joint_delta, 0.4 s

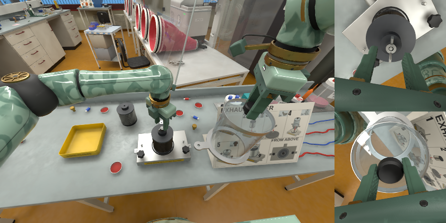R joints 122 61 -91 128 158 -124 47, 333 -246 393, 0 0 -100, 91 -42 0, 37. L joints 93 9 -96 87 120 -102 60, 448 -14 213, 0 0 -100, -77 -64 0, 40. Torso joints 400. Base. Camera 126 -8 618, 69 -7 -72, -9 -100 0

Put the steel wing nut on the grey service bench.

R502500500499503498500483 L499496500496499501499500 B500500500
